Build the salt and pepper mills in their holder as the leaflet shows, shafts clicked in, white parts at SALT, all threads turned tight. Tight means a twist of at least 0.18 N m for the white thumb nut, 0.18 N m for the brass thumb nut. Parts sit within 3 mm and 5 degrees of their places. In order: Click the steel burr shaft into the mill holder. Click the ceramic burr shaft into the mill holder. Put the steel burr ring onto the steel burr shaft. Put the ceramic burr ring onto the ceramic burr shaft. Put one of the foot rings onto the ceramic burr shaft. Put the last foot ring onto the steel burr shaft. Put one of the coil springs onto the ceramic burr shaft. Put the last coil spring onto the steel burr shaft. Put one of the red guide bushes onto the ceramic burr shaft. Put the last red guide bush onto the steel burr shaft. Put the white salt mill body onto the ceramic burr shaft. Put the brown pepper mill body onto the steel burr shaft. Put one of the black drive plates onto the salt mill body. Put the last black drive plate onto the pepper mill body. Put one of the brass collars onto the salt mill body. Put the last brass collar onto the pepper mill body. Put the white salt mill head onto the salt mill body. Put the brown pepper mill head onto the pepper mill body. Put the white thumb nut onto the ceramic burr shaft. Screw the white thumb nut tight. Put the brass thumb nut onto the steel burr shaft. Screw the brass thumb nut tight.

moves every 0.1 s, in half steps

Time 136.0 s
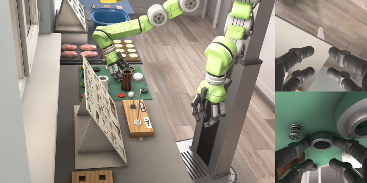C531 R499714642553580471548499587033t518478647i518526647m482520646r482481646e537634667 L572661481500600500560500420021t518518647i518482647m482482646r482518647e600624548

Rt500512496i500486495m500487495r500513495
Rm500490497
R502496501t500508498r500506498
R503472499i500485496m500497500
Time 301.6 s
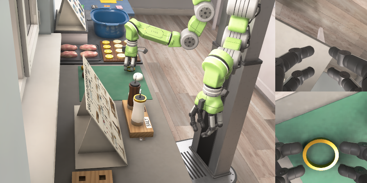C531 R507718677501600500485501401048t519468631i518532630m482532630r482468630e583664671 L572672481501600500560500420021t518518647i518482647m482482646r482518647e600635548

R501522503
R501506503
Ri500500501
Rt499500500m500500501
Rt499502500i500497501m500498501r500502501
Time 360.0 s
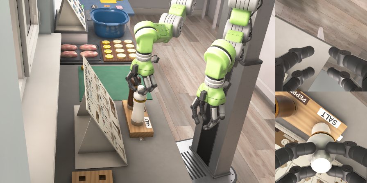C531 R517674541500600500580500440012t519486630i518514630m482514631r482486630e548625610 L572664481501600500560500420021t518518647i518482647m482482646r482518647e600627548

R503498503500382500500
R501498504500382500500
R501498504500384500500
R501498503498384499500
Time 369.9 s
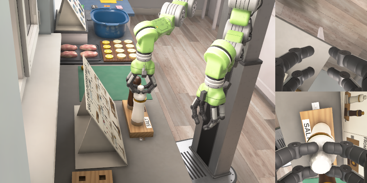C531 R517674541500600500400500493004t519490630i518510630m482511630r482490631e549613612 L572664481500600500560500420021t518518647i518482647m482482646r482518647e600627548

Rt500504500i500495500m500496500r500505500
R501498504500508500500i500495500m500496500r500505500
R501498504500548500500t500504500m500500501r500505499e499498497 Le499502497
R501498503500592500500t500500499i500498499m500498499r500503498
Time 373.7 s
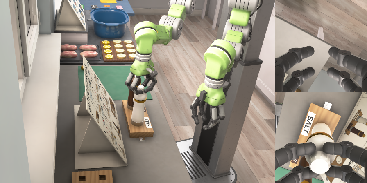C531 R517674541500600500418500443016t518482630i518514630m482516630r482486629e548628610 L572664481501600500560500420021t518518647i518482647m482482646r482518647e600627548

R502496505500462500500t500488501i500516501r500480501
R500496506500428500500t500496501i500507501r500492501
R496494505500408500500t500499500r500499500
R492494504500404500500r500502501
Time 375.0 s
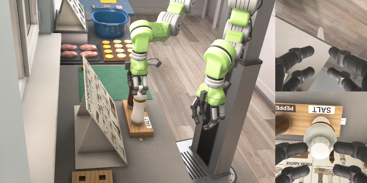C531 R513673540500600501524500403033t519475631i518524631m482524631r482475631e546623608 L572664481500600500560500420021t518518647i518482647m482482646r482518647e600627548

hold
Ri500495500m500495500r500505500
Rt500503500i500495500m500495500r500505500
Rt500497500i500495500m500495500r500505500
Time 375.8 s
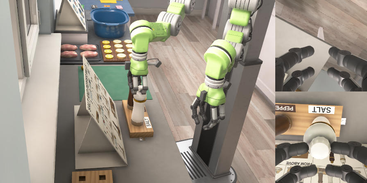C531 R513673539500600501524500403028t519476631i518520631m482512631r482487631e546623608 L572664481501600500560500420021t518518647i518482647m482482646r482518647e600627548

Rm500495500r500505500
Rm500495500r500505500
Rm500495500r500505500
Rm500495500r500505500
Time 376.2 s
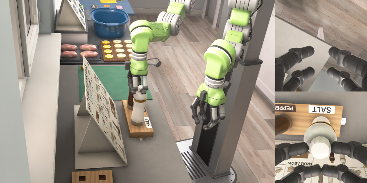C531 R513673540500600501524500403028t519476631i518520631m482507631r482492631e546623608 L572664481501600500560500420021t518518647i518482647m482482646r482518647e600627548

Rt500511496i500489495m500491494r500510493
Rt500519492i500479488m500482486r500519485
Rt500522488i500472482m500476478r500525478
Rt500519489m500476480r500524480
Rt500519489i500472482r500524481
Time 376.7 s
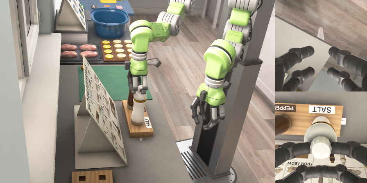C531 R513673540500600501524500403020t519482630i518518630m482505629r482495629e546623608 L572664481501600500560500420021t518518647i518482647m482482646r482518647e600627548

R502496505498512499500m500476482
R502496507498532499500
R501498509500546500500
R502498511500552500500
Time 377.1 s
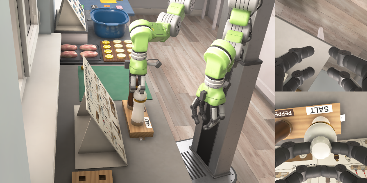C531 R513673541500600500505500400020t519482630i518518630m482505629r482495629e546624609 L572664481501600500560500420021t518518647i518482647m482482646r482518647e600627548

R502496511500554500500
R503496510500554500500
R503496510500552500500
R505496510500554500500
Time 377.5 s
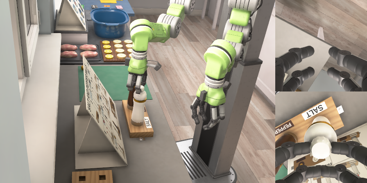C531 R513673542500600500473500404020t519482630i518518630m482505629r482495629e546626610 L572664481501600500560500420021t518518647i518482647m482482646r482518647e600627548

R505496508500554500500
R505496508500554500500
R507496509500554500500
R507496509500554500500
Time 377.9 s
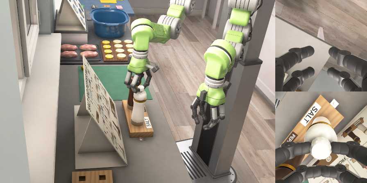C531 R514673544500600500436500423020t519482630i518518630m482505629r482495629e547628612 L572664481501600500560500420021t518518647i518482647m482482646r482518647e600627548

R507496509500554500500
R505498508500554500500
R503498510500542500500
R501498509500522500500
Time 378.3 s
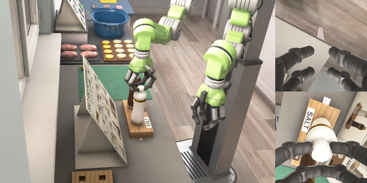C531 R516673544500600500413500450019t519483630i518518631m482505629r482495629e548630612 L572664481500600500561500420021t518518647i518482647m482482646r482518647e600627548

hold
hold
R501498504500500500500
hold
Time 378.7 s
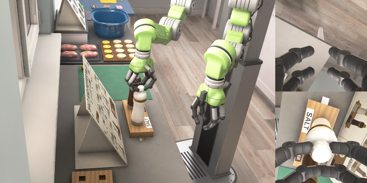C531 R516673544499600500412499452019t519483630i518518631m482505629r482495629e548630612 L572664481500600500560500420021t518518647i518482647m482482646r482518647e600627548

Ri501472480
Ri501472481
Rt499516491i501476484m500479484r500521484
Rt499507497i500489495m500490495r500510495
Rt500499500i500499500m500501500r500499500
Ri500501500m500502500r500498500
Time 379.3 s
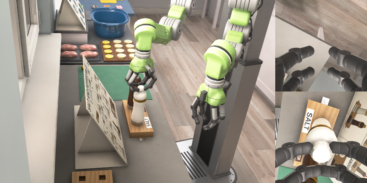C531 R516672544499600500412499453021t519482631i518518631m482506630r482493630e548630612 L572664481500600500560500420021t518518647i518482647m482482646r482518647e600627548

Rt501498499i500502499m500503499r500497499
Rt500498499i500502499m500503499r500497499
Rt500496500i500504500m500505500r500495500
Rt499490500i500510500m500516501r500484501
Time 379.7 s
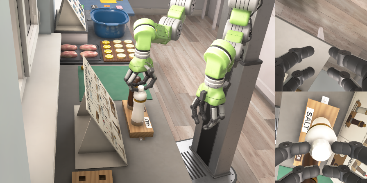C531 R516673544500600500412500453028t519478630i518522631m482510629r482489630e548630612 L572664481501600500560500420021t518518647i518482647m482482646r482518647e600627548

Rt499490501m500516501r500484501
Rt499496501i500505500m500513501
Rt500502500i500499500
Rt500504500i500496500r500499500
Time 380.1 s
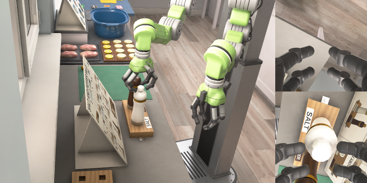C531 R516673544500600500412500452039t519473631i518528631m482525630r482475630e548630612 L572664481500600500560500420021t518518647i518482647m482482646r482518647e600627548

hold
hold
hold
hold
R495498502500470500500t500501500i500499500m500499500
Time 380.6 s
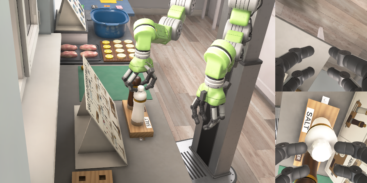C531 R516673544500600500413500451035t519475631i518525631m482525630r482475630e548630612 L572664481501600500560500420021t518518647i518482647m482482646r482518647e600627548

R489498502500438500500
R488496498500420500500
R491496495500418500500
R496498494500420500500
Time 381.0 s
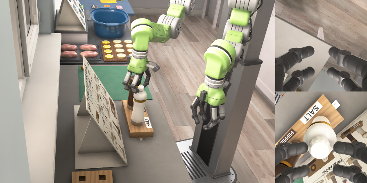C531 R513672543500600500454500411033t519475631i518524631m482524630r482475630e547627611 L572664481501600500560500420021t518518647i518482647m482482646r482518647e600627548

R498498493500422500500
R500498494500436500500
R499498496498456499500
R500498500498476499500
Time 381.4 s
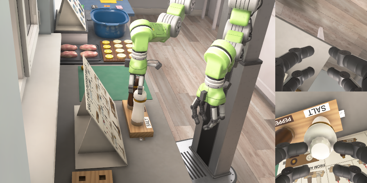C531 R513673541500600500493500400033t519475631i518524631m482524630r482475630e546625610 L572664481500600500560500420021t518518647i518482647m482482646r482518647e600627548

hold
hold
hold
Rt500502500i500497500m500498500r500503500
Rt500505500i500495500m500495500r500505500
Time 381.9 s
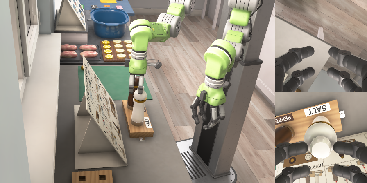C531 R513673541500600500495500400032t519476631i518524631m482524630r482476630e546625610 L572664481501600500560500420021t518518647i518482647m482482646r482518647e600627548

Ri500495500
Ri500495500m500495500r500505500
Rt500503499i500495500m500495500r500505500
Rt500498499i500500499m500495500r500505500
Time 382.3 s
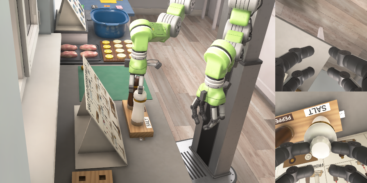C531 R513673541500600500494500400023t519480631i518519631m482517630r482482630e546625610 L572664481501600500560500420021t518518647i518482647m482482646r482518647e600627548

Ri500501499m500495500r500505500
Rm500495500r500505500
Rt500499500m500495500r500505500
Rm500495500r500505500
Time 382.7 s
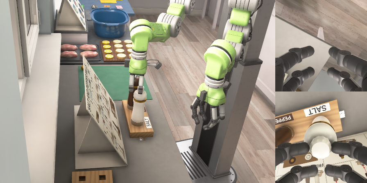C531 R513673541500600500494500400027t519478630i518521630m482512630r482488630e546625610 L572664481501600500560500420021t518518647i518482647m482482646r482518647e600627548

Rm500495500r500505500
Rm500495500r500505500
Rm500495500r500505500
Rt500504500i500499500m500499500r500501500
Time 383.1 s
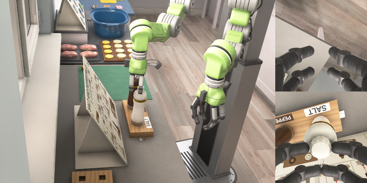C531 R513673541500600500494500400027t519478630i518521630m482507631r482493631e546625610 L572664481501600500560500420021t518518647i518482647m482482646r482518647e600627548

Rt500511497i500488495m500490494r500510494
Rt500518492i500478488m500481485r500519485
Rt500520488i500472482m500475479r500525479
Rm500476480r500524480
R501496503500504500500t500519488i500472482m500476481r500524481
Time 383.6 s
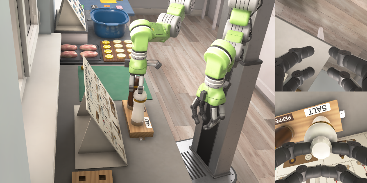C531 R513673541500600500494500400020t519483630i518519630m482505629r482495629e546625610 L572664481501600500560500420021t518518647i518482647m482482646r482518647e600627548

R502496505500520500500
R504496508500538500500
R503496510500548500500
R505496510500552500500
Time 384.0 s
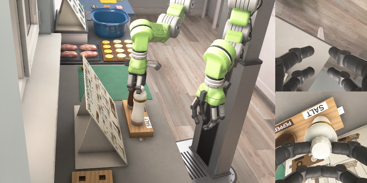C531 R513673542500600500473500404020t520483630i518518630m482505629r482495629e546626610 L572664481501600500560500420021t518518647i518482647m482482646r482518647e600627548

R505496510500552500500
R503496510500552500500
R503496510500552500500
R500496511500552500500
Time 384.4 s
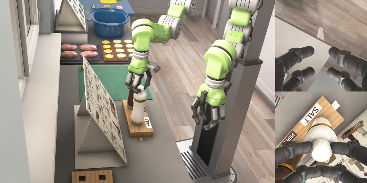C531 R515673543500600500441500420019t520483630i518518630m482505629r482495629e547628611 L572664481500600500561500420021t518518647i518482647m482482646r482518647e600627548

R500496513500552500500
R500496513500552500500
R499496515500552500500
R498496516500548500500
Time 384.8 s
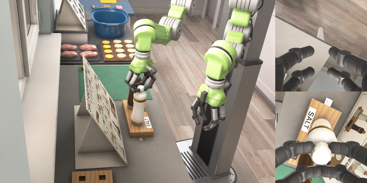C531 R516673543500600500416500446017t520485630i518517630m482505629r482495629e548630612 L572664480500600500561500420021t518518647i518482647m482482646r482518647e600627548

R496496516500532500500
hold
R492496516498504499500
hold
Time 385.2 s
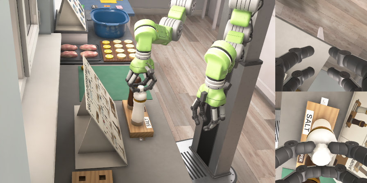C531 R517673543500600500410500457015t520486630i518517630m482505629r482495629e548630612 L572664480500600500561500420021t518518647i518482647m482482646r482518647e600627548

hold
R502496507500500500500
hold
hold
